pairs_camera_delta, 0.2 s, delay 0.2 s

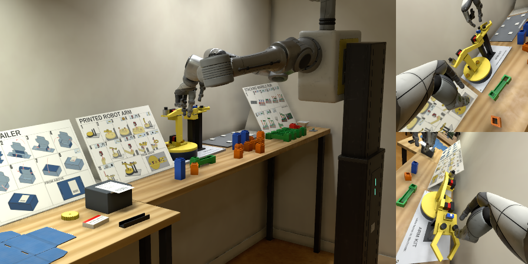R -11 -163 2564, 0 98 20, -86 10 -50, 14, tips 15 29 134, 17 71 135, 7 47 81, -11 43 71. L -47 -80 2196, 1 98 19, 50 17 -85, 12, tips 15 -30 135, 16 -71 136, 6 -47 80, -11 -44 71. Base. Camera 604, 0 -98 -20

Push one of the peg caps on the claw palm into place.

R: position x=+0 y=+9 z=+2 rotation rx=+0.0 ry=+0.2 rz=-0.1 grip=+1 thumb thumb_x=+0 thumb_y=+0 thumb_z=+0 index index_x=-1 index_y=+0 index_z=+1 middle middle_x=+0 middle_y=+0 middle_z=+0 ring ring_x=+0 ring_y=+0 ring_z=+0 | L: position x=+0 y=+0 z=+0 grip=-1 thumb thumb_x=+0 thumb_y=+0 thumb_z=+0 index index_x=+1 index_y=+0 index_z=+0 middle middle_x=+0 middle_y=+0 middle_z=+0 ring ring_x=+0 ring_y=+0 ring_z=+0
